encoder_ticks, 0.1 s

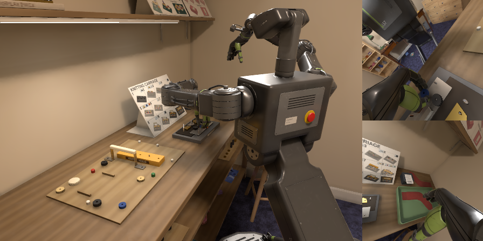R joints 114 35 -77 82 -101 93 -135, 563 -178 385, 0 0 -100, 100 0 0, 96, tips 15 -12 123, 21 106 124, 4 106 125, -13 107 122, -28 104 102. L joints 84 17 -90 63 119 -102 -115, 463 82 67, 0 0 -100, 96 29 0, 17, tips 16 -30 124, 24 -60 125, 6 -63 125, -10 -42 57, -22 -41 52. Torso joints 367. Base. Camera -605 660 574, 85 -37 -37, -40 -92 -1
3344,2446,1167,2975,895,3109,512,96,15,-12,123,21,106,124,4,106,125,-13,107,122,-28,104,102,3000,2245,1019,2766,3397,892,736,17,16,-30,124,24,-60,125,6,-63,125,-10,-42,57,-22,-41,52,367,0,0,2048

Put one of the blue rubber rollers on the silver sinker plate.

3344,2446,1167,2976,895,3109,512,96,15,-12,123,21,106,124,4,106,125,-13,107,122,-28,104,102,2995,2242,1018,2760,3394,892,731,2,16,-36,122,23,-58,124,6,-60,124,-11,-42,57,-21,-40,52,367,0,0,2048
